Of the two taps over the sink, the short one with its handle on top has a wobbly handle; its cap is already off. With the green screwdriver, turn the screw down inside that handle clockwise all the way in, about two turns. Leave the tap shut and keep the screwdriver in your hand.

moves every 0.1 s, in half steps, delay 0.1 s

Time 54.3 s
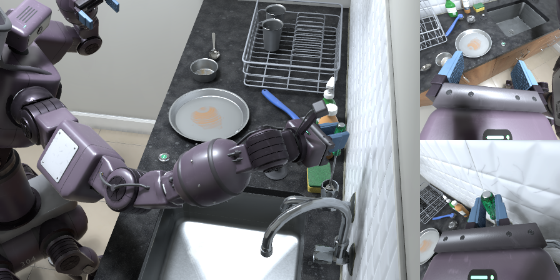C544 R563697457586522545546500411021e450733452 L414724618569537438430512429094e377786683

hold
hold
hold
R499502502
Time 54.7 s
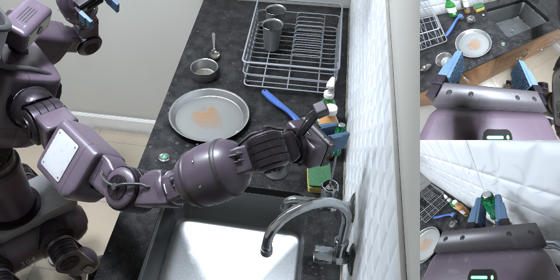C544 R563697457586522546547500412021e450733452 L414724618569537438430512429094e377786683

R502508501
R503514499500502500500
R503516499500504500500
R500518500499510502500
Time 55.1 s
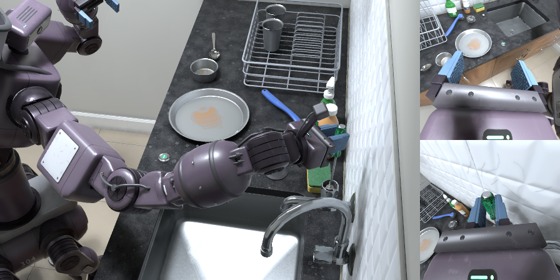C544 R563698457587522544546500411021e450734451 L414724618569537438430512429094e377786683

R503522499499514502500
R504524497501522503500
R506528496502528505500
R507528495502532505500
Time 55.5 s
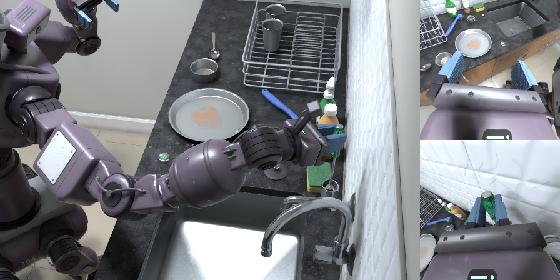C544 R562698458592520532533498406021e447737448 L413724619569537438430512429094e377786683

R507528495502534505500
R508526493502534505500
R510526494503534508500
R511526492503534508500
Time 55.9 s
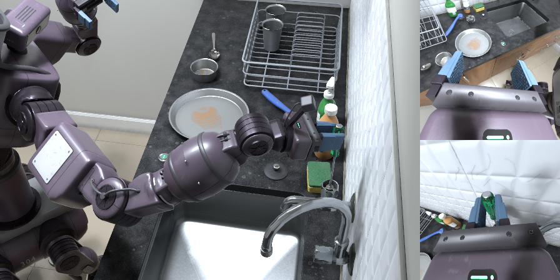C544 R562698458597520512512499401021e444737446 L413724619569537438430512429094e377786683

R508526493502536505500
R506526492502536505500
R508526493504536506500
R509526491504534506500
